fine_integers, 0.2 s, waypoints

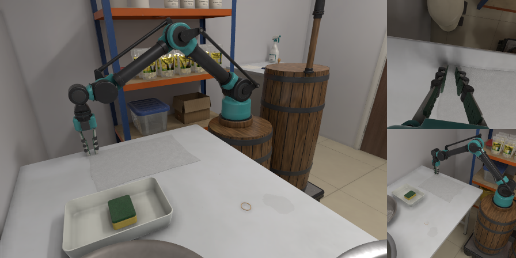R 997 -61 21, 0 0 -100, -100 8 0, 20. Camera 1024 942 498, -44 -81 -40, -87 49 -3
99731,-6054,2090,21247,-23102,9,2017

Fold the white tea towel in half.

99577,-5989,1898,21180,-23167,8,1014
